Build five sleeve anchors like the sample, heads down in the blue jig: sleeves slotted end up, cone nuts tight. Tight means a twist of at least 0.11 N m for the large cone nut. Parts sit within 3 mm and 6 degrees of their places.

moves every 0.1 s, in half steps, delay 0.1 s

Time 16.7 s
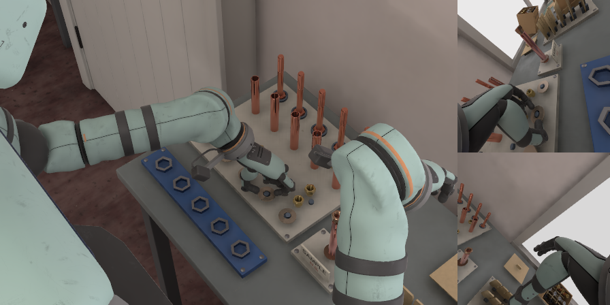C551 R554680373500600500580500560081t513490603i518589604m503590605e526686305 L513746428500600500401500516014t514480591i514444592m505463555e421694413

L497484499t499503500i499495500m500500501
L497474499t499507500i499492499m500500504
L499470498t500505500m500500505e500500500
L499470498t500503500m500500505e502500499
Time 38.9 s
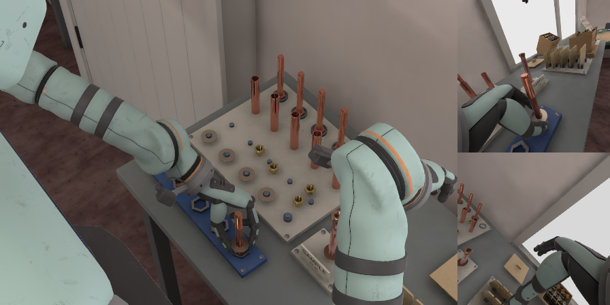C551 R554680373500600500580500560081t513490603i518589604m503590605e526686305 L501742402510586451401505489013t514479604i513443606m505463558e411673442

L499506498
L499502498
hold
hold
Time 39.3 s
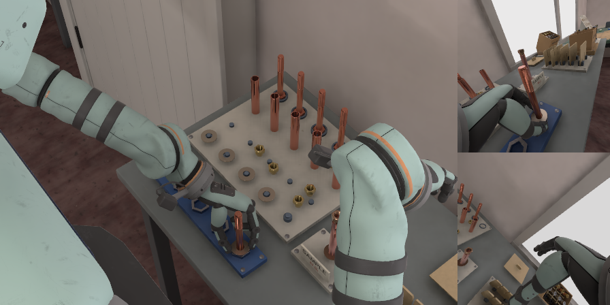C551 R554680373500600500580500560081t513490603i518589604m503590605e526686305 L501744402510587451401505489013t514479604i513443606m505463558e412674441

L499498498t500497500i500503500
Lt500501500i500501500
L497496499i500499500
L498494501t500502500i500498500
L497488504t500502500i500498500
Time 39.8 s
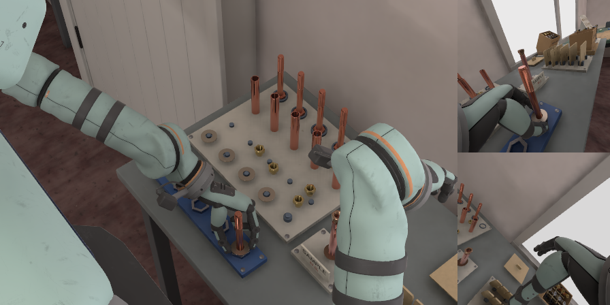C551 R554680373500600500580500560081t513490603i518589604m503590605e526686305 L501744402510587451401505489015t514481605i513442606m505463558e411674441

L496476509t500503500i500497500
L494456522t499506500i500493499m500500502
L494436533t499504500i500494499
L506424543503498501500i500496499m500500504
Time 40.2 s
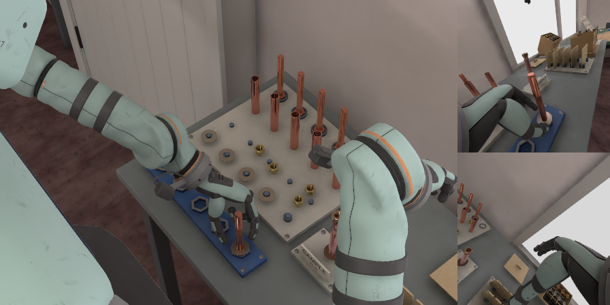C551 R554680373500600500580500560081t513490603i518589604m503590605e526686305 L500739405510587451401505489020t514483605i513439606m505463558e410670444

L520420548508498502500i500499500
L543428547512496505500
L562442545515496506500m500500501
L579454543515496506500
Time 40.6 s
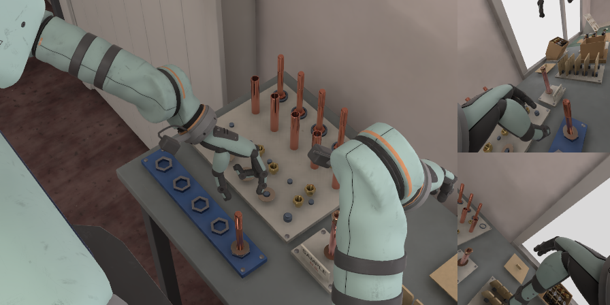C551 R554680373500600500580500560081t513490603i518589604m503590605e526686305 L505723416510589456401504487024t513486605i513435605m505464562e412659451

L587464541515494506500
L591474536516494505500
L592484533516494505500
L590494530516494505500
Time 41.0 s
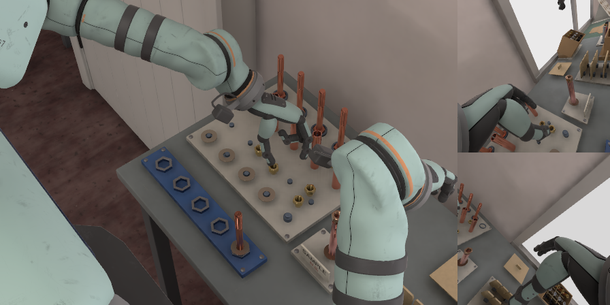C551 R554680373500600500580500560081t513490603i518589604m503590605e526686305 L523715425507594467401501484024t513486605i513435605m505464562e428655452

L584502527514496504500
L563514518510496501500
L538520511
L516518505
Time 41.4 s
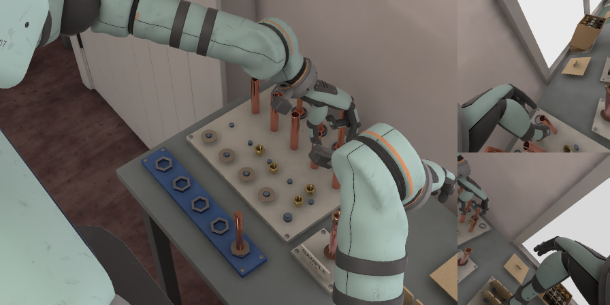C551 R554680373500600500580500560081t513490603i518589604m503590605e526687305 L541716432504597475402499481024t513486605i513435605m505464562e445655447

L503514501502500499500
hold
hold
hold
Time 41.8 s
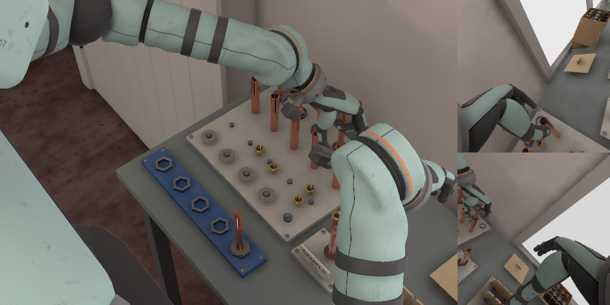C551 R554680373500600500580500560081t513490603i518589604m503590605e526687305 L543720433505597476402500480024t513486605i513435605m505464562e448656444

L498508497t500497500i500503500
L498520497
L498530497t500495499i500505499m500500498
L498534497501500502500t500496500i500504500m500500501
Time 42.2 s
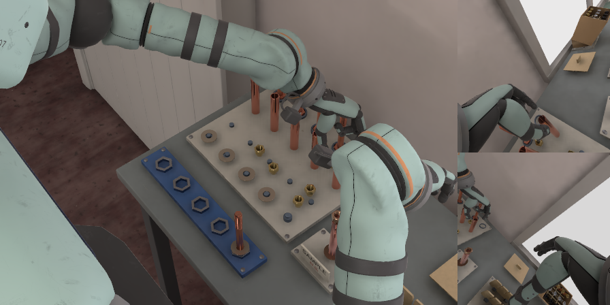C551 R554680373500600500580500560081t513490603i518589604m503590605e526687305 L543722432505597476402500480022t513485605i513437606m505464562e448658444

L496526497t500496499i501504499m500500499
L497516499t499500500i500501500m500500501
L497506499t500498500i500502500
Lt500498500i500503500m500500499
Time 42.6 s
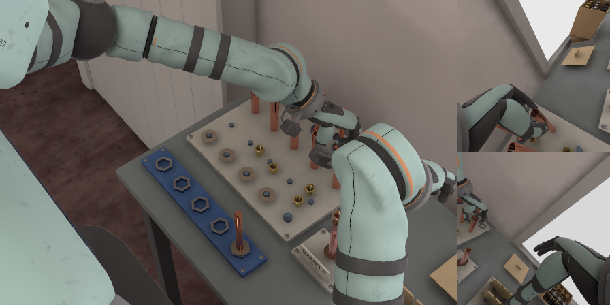C551 R554680373500600500580500560081t513490603i518589604m503590605e526687305 L543729432504597476402499480015t513480604i513441605m505464561e449661441

Lt500499500i500501500m500500501
Lt500501500i500499500
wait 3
L501496497
hold
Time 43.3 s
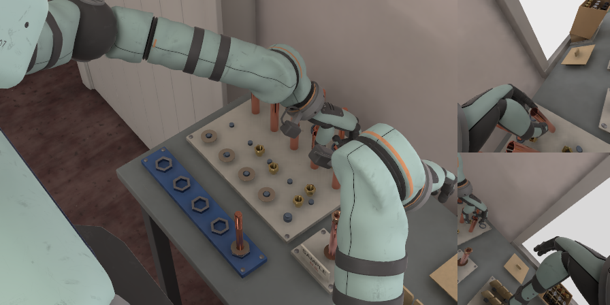C551 R554680373500600500580500560081t513490603i518589604m503590605e526687305 L543729432504597476402499480016t513481604i513441605m505464563e449661441

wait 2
Lt500496500i500504500
hold
Lt500496500
Lt500496500i500504500
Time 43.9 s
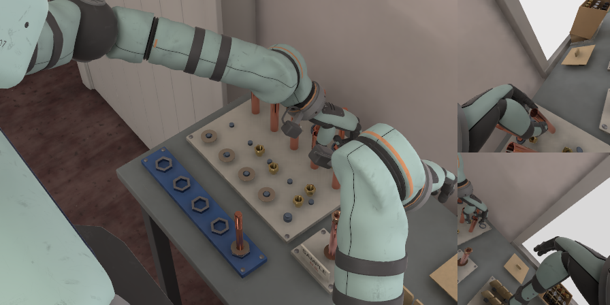C551 R554680373500600500580500560081t513490603i518589604m503590605e526687305 L543729432504597476402499480012t513479604i513443605m505464563e450661441

Li500504500
Lt500497500i500504500
Lt500497500i500504500
Lt499497500i500504500
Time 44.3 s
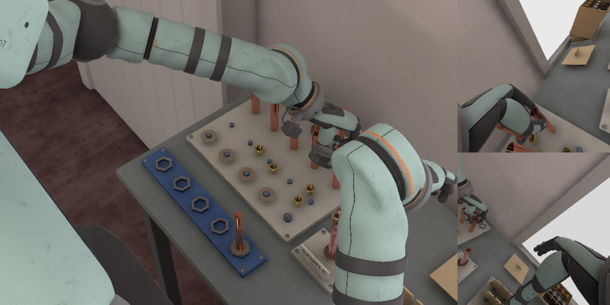C551 R554680373500600500580500560081t513490603i518589604m503590605e526687305 L543729432504597476402499480007t513475604i513447605m505464563e450661441

Lt500501500i500501500
Lt500496499i500504499m500500499
Lt501492497i501507497m500500497
Lt501492498
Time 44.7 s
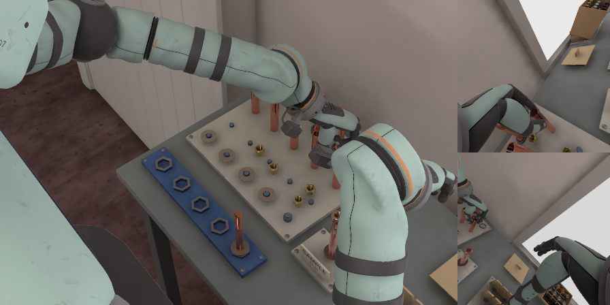C551 R554680373500600500580500560081t513490603i518589604m503590605e526687305 L543729432504597476402499480005t513475604i513449605m505464562e450661441

Lt501491498i501508498m500500497
Lm500500497
hold
Lt500493498m500500497
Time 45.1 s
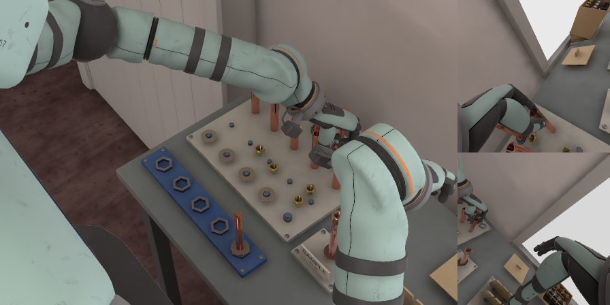C551 R554680373500600500580500560081t513490603i518589604m503590605e526687305 L543729432504597476402499480004t513473604i513450605m506463558e450661441

hold
L496490497
L496478497m500500498
L496456497502498499500
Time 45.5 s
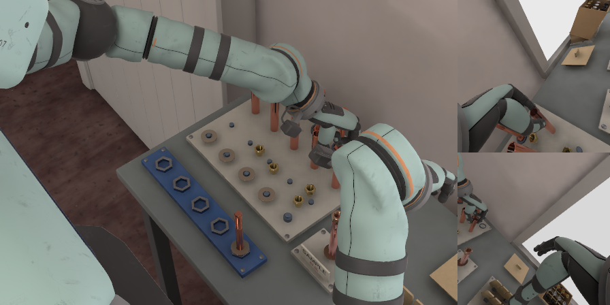C551 R554680373500600500580500560081t513490603i518589604m503590605e526687305 L543728432504597476402499480004t513473604i513450606m506463556e449661441

L493430495502496499500
L481412486500492500500t501492498m500500498
L465406474500490500500
L449410462500488500500
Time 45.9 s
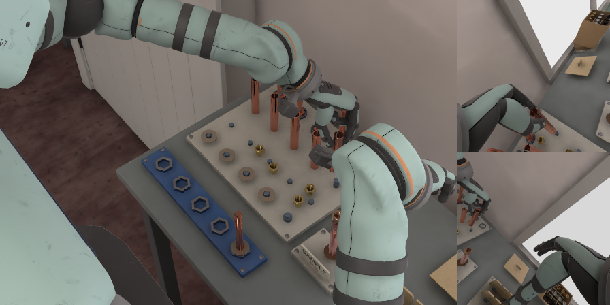C551 R554680373500600500580500560081t513490603i518589604m503590605e526687305 L540713430506597478403500476004t513473604i513450606m506463554e445655447

L436422451500486500500
L428436444500486500500m500499499
L423448440500488500500
L417458439500488500500
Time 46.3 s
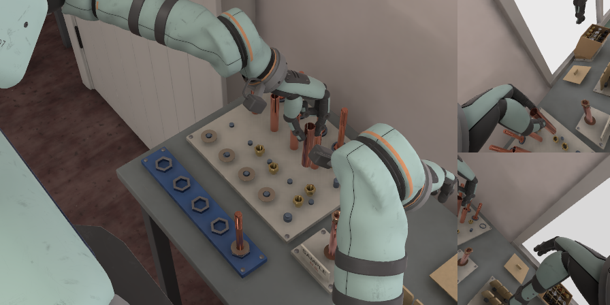C551 R554680373500600500580500560081t513490603i518589604m503590605e526687305 L527697420509597479406502466004t513473604i513450606m506463553e435649453

L414468436498488501500
L416482437499488503500e475500505
L427496443501490502500
L446506457501494502500
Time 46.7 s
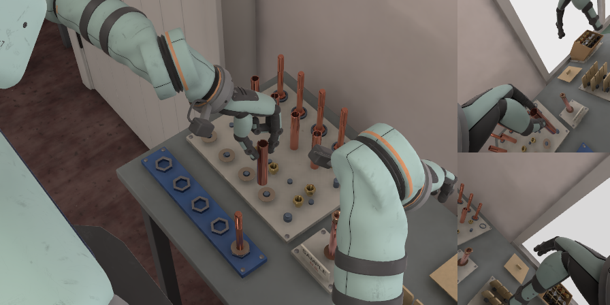C551 R554680373500600500580500560081t513490603i518589604m503590605e526687305 L509692407511597480410502457005t513473604i513450606m506462553e427649455

L469516474
L487518489
L495512496498500501500
L499506498
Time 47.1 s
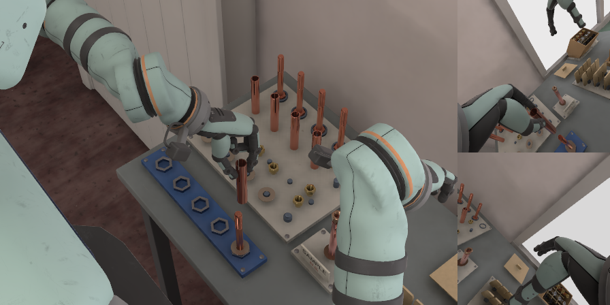C551 R554680373500600500580500560081t513490603i518589604m503590605e526687305 L503695403511597481410502456005t513473604i513450606m506462553e424652454

L499502498
hold
L498498497
hold
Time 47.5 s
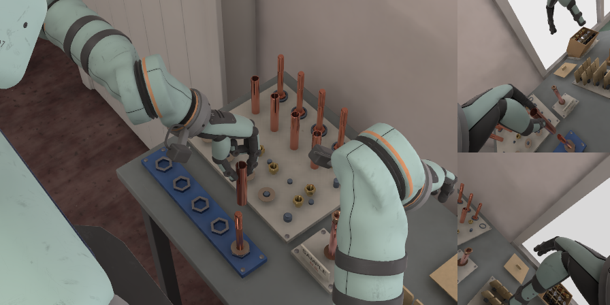C551 R554680373500600500580500560081t513490603i518589604m503590605e526687305 L503696403511597480410501456005t513473604i513450606m506462553e424653454

hold
hold
L493502492
L489508488
L490512490
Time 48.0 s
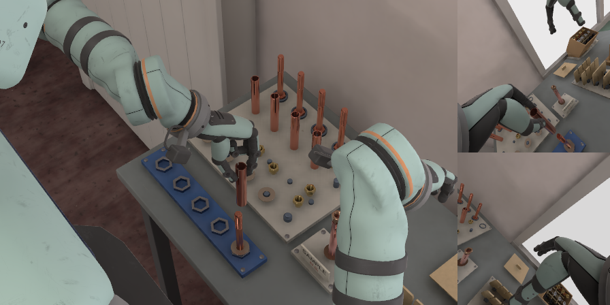C551 R554680373500600500580500560081t513490603i518589604m503590605e526687305 L502697402511597480410501456005t513473604i513450606m506462553e423654453

L495514496
L499512498
L499510498
L499508498
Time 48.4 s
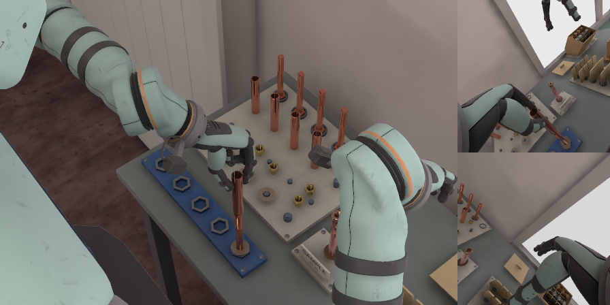C551 R554680373500600500580500560081t513490603i518589604m503590605e526687305 L501700401511597480410501456005t513473604i513450606m506462553e422656452

L499506498
L499504498
L499504498
hold
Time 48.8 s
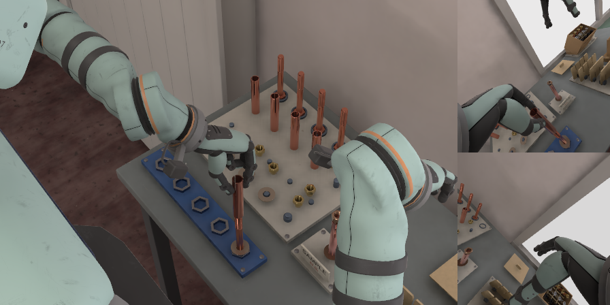C551 R554680373500600500580500560081t513490603i518589604m503590605e526687305 L501702401511597480410501456005t513473604i513450606m506462553e422658452

hold
hold
L499506498
L496518497
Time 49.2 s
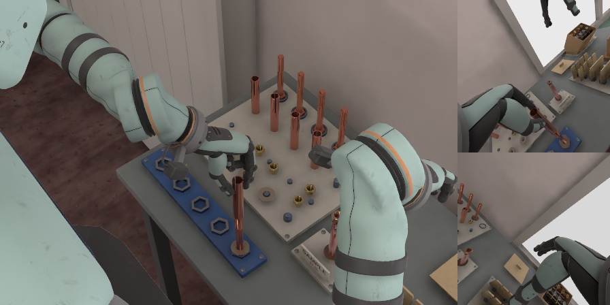C551 R554680373500600500580500560081t513490603i518589604m503590605e526687305 L501703401511597480410501456005t513473604i513450606m506462553e422658452

L496534497501500497500
L496546497
L496550497501500497500e489522488
L496550500501500497500e489520488
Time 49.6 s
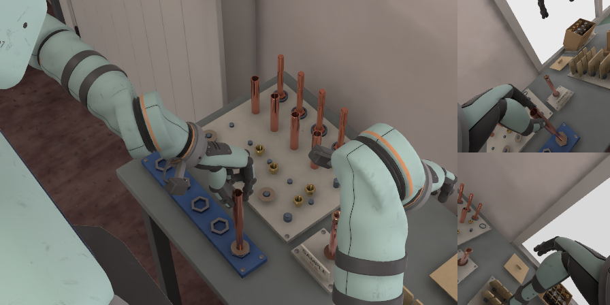C551 R554680373500600500580500560081t513490603i518589604m503590605e526687305 L501712401512597480410502456005t513473604i513450606m506462553e420662449

L497550499e490522487
L498546497e495522487
L498534497e496516489
L499522498e498510492
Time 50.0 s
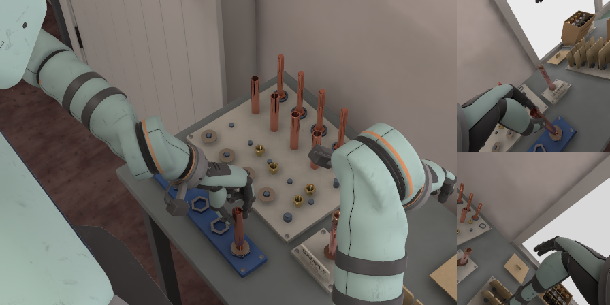C551 R554680373500600500580500560081t513490603i518589604m503590605e526686305 L501723401513597481410503456005t513473604i513450606m506462553e418667447

L499514498e500506496
L497508499
hold
L499498498
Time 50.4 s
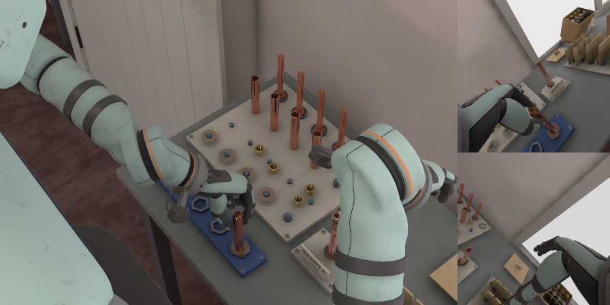C551 R554680373500600500580500560081t513490603i518589604m503590605e526686305 L501726401513597481410503456005t513473604i513450606m506462553e417668446

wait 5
Lt502493498i501508497
hold
hold
Lt500496499i500504499
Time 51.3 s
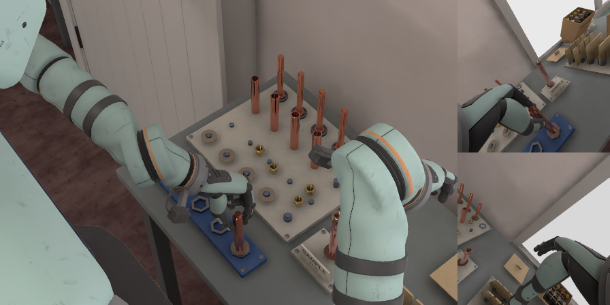C551 R554680373500600500580500560081t513490603i518589604m503590605e526686305 L501726401513597481410503456005t514474604i513450605m506462553e417669445

Lt499500500i500500501
L499496498t499501500i500499500
L499494498t499502500i500499500
L499488498t500502500i500498499
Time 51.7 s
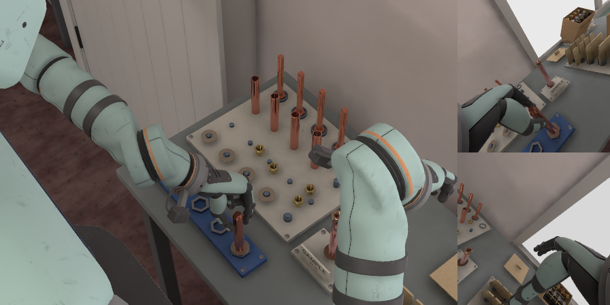C551 R554680373500600500580500560081t513490603i518589604m503590605e526686305 L501726401513597481410503456006t513474604i513448606m506462553e417668445

L499482498t500503500i500497500
L499468498t500506500i500492500m500501504
L499456498t500505500i500493500
L499460498m500500505
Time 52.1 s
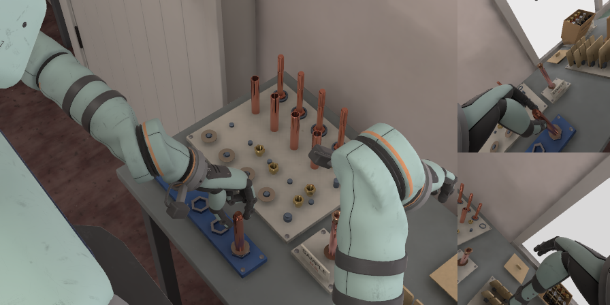C551 R554680373500600500580500560081t513490603i518589604m503590605e526686305 L501722401513597481410503456011t513478605i513445606m506463553e417667446

L499474498m500500505
L499486498m500500505
Lm500500504
hold
